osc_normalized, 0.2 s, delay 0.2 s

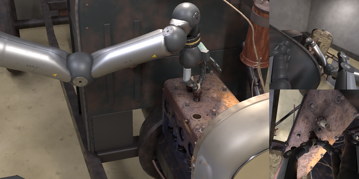R 740 -261 112, 21 1 -98, 81 55 18, 6, tips 0 -12 143, 23 82 143, 0 12 146, -23 87 141. L 465 34 484, 54 -84 -11, -82 -55 16, 126, tips 0 76 145, 23 -74 147, 0 -74 147, -23 -74 147. Camera 291 -1276 782, 20 82 -53, 97 -25 -1

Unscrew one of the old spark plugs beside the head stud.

[-0.001, 0.000, 0.019, -0.001, -0.002, 0.044, 1.00, 0.000, 0.000, 0.000, 0.000, 0.000, 0.000, 0.000, 0.000, 0.000, 0.000, -0.012, 0.005, 0.002, -0.002, -0.001, 0.000, 0.000, 0.000, -1.00, 0.000, 0.000, 0.000, 0.000, 0.000, 0.000, 0.000, 0.000, 0.000, 0.000, 0.000, 0.000]
